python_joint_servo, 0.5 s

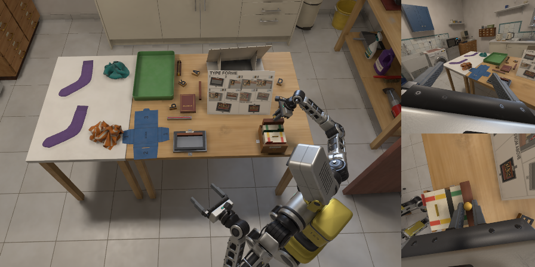R joints 52 58 -27 89 -99 96 -30, 505 -352 168, 28 31 -91, 75 -66 0, 19. L joints -11 71 68 142 -113 71 18, 368 364 448, 100 1 -7, -2 -94 -33, 110. Torso joints 388. Base. Camera 42 670 1651, 39 -35 -85, -67 -74 0
right.servo_j([0.904, 1.008, -0.477, 1.562, -1.724, 1.672, -0.519])
right.gripper.move(0.019)
left.servo_j([-0.194, 1.244, 1.180, 2.483, -1.968, 1.240, 0.309])
left.gripper.move(0.110)
torso.move(0.388)
base.move(0.000, 0.000, 0.000)

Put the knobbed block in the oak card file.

right.servo_j([0.856, 1.040, -0.460, 1.661, -1.700, 1.655, -0.454])
right.gripper.move(0.000)
left.servo_j([-0.194, 1.243, 1.181, 2.484, -1.968, 1.241, 0.308])
